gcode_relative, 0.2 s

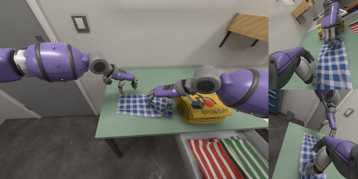R 444 -117 883, 2 3 -100, 47 88 4, 62, tips 15 8 124, 21 85 125, 4 86 125, -13 86 121. L 541 32 895, 3 -4 -100, -52 86 -5, 62, tips 15 -9 125, 21 -85 126, 3 -85 125, -13 -86 121. Base. Head 0 45. Camera 186 0 1250, 71 0 -71, 0 -100 0

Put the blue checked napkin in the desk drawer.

T1 G91 G1 X-0.7 Y11.7 Z-1.9 A-0.5 B0.1 C6.1 S62.4
T2 G91 G1 X1.9 Y-16.5 Z-4.2 A0.6 B0.0 C-6.7 S61.7
